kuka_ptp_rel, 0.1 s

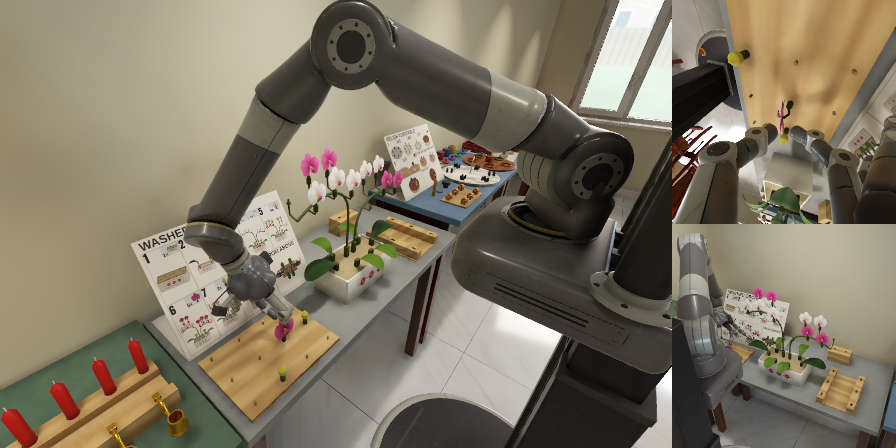R joints -40 61 -4 86 -24 65 20, 483 274 85, -20 -35 -92, 97 5 -23, 16, tips 0 -21 176, 30 125 157, 0 19 178, -30 121 160. Torso joints 839. Base. Camera 24 621 642, 56 -67 -48, -76 -65 3

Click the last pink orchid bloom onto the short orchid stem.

PTP_REL {A1 0.11, A2 0.23, A3 0.00, A4 0.18, A5 0.11, A6 -0.53, A7 0.15}
GRIP(6.2)
SET_thumb({thumb_x 0.0, thumb_y 1.5, thumb_z 0.0})
SET_middle({middle_x 0.0, middle_y -1.6, middle_z 0.0})
